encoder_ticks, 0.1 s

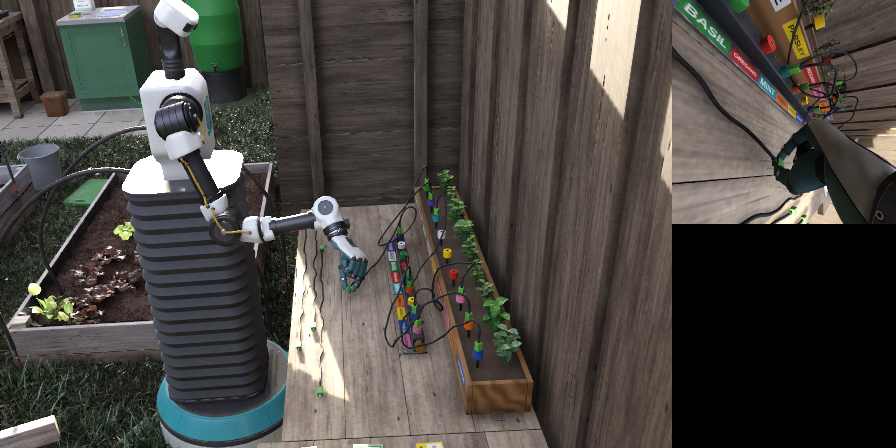R joints 15 12 85 -31 -77 19, 464 -438 40, -26 -46 -85, 87 -50 0, 0, tips 15 37 123, 18 58 125, 6 44 71, -10 40 63, -21 40 57. Torso joints 420. Base. Camera 424 -2007 1066, 1 88 -47, 100 -4 -6
2214,2180,3010,1692,1169,2267,0,15,37,123,18,58,125,6,44,71,-10,40,63,-21,40,57,420,0,0,2048

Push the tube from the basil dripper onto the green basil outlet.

2255,2171,3068,1715,1095,2229,0,18,60,113,20,33,113,6,44,69,-10,40,61,-21,40,55,420,0,0,2048
